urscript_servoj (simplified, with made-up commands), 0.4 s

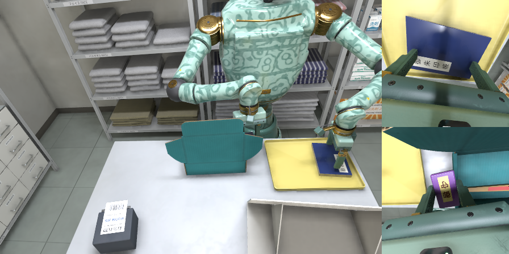R joints 68 31 -69 111 99 -120 104, 466 -110 118, 21 4 -98, 15 -99 -1, 44. L joints 69 39 -76 93 102 -105 -11, 493 205 44, 0 0 -100, -99 12 0, 110. Torso joints 336. Base. Camera 1165 -232 827, -74 -10 -66, -4 99 -11
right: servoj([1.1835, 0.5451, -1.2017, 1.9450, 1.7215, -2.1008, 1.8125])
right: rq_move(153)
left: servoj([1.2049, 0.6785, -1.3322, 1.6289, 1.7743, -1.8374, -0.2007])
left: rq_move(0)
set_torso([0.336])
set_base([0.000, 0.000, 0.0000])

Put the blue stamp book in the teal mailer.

right: servoj([1.1111, 0.7863, -1.1079, 1.9594, 1.6927, -2.0009, 1.6701])
right: rq_move(176)
left: servoj([1.1717, 0.6502, -1.3353, 1.5878, 1.7257, -1.7996, -0.2195])
set_base([0.000, 0.000, -0.0001])
